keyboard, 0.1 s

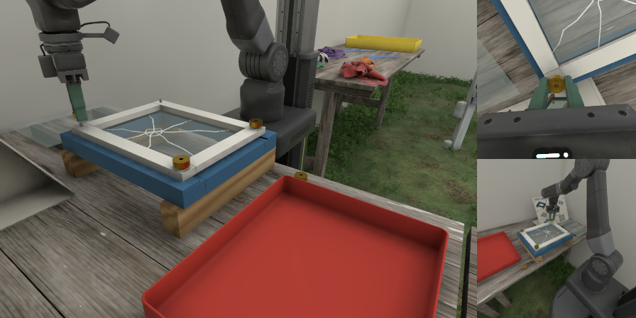R -321 203 589, 0 100 0, 56 0 -83, 25. Base. Camera 336, 0 46 89, 100 -1 0

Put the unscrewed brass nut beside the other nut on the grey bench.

> d22 r3 s3 e7 x25
